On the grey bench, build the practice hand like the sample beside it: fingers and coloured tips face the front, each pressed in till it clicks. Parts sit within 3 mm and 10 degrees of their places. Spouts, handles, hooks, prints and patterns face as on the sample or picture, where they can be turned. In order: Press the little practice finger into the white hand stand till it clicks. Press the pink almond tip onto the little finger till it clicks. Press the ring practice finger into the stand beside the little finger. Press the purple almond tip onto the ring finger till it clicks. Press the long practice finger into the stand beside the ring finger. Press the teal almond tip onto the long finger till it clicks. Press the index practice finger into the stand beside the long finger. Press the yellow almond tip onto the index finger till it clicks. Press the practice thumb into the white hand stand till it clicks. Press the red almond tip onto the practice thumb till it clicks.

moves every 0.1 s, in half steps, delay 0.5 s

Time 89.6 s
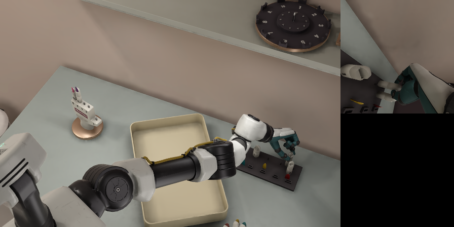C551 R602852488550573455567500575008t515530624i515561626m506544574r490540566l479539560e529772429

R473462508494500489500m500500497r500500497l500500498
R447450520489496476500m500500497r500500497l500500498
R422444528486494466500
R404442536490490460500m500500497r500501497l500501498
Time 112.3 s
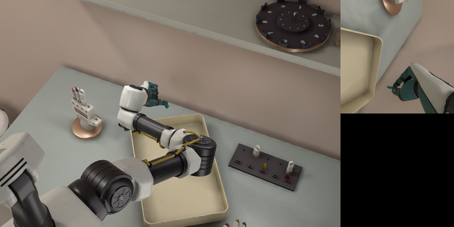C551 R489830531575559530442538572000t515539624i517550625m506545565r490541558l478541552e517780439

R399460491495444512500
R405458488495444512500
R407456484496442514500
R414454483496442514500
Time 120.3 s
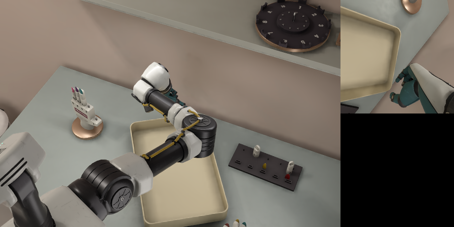C551 R510836526576565497446566552019t515523624i515570626m506543574r490540566l479539559e517768446

R604512457529544482500
R604512457528544485500
R603512456530544488500
R601510452530542493500
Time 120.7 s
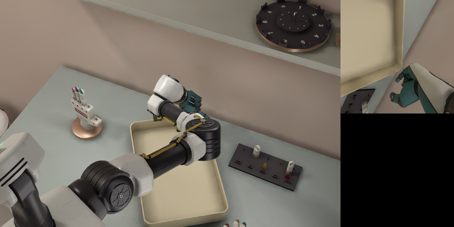C551 R531840520582553478478564574019t515523624i515570626m506543574r490540566l479539559e521767443

R603508451531542495500
R604504448534544495500
R600502446535544497500
R598496445536544499500
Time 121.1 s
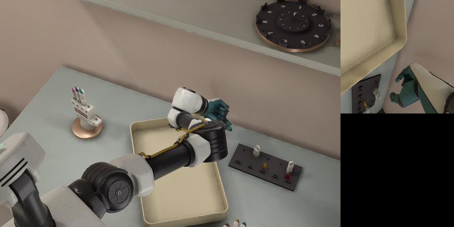C551 R552843512579549463511548587019t515523624i515570626m506543574r490540566l479539559e524766440

R593494445534542500500
R587492446534540500500
R574492451531534499500
R552494458522522499500
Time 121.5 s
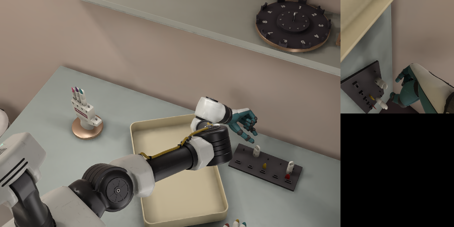C551 R573847502568555451540528587019t515523624i515570626m506543574r490540566l479539559e526766437

R531498465513512500500
R511498478506506499500
R499496489
hold
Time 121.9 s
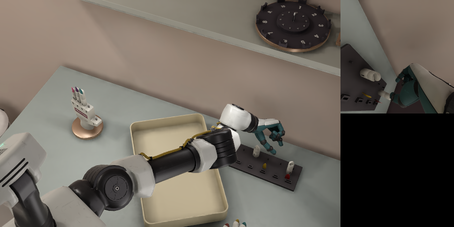C551 R592848492553568448564508576019t515523624i515570626m506543574r490540566l479539559e529766434

R494492497
hold
R494496489
R491504475
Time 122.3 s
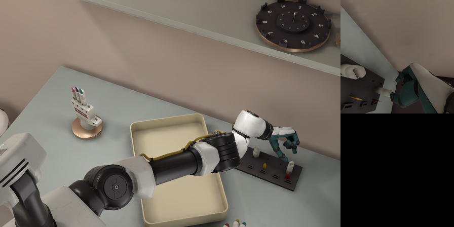C551 R601849486547573451573500569019t515523624i515570626m506543574r490540566l479539559e530766431

R494512467
R498518467
R499516478t500506500i500494500
R498506488
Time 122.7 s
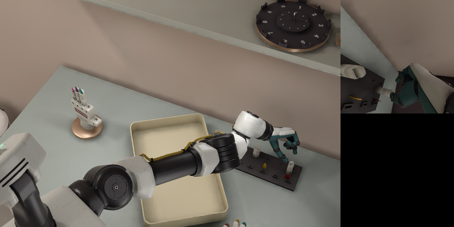C551 R601849486547573450573500568019t515523624i515570626m506543574r490540566l479539559e530766431

Rt500505500i500494500
Rt500505500i501493500
Rt500504500i501494500
Rt500500499i500497500
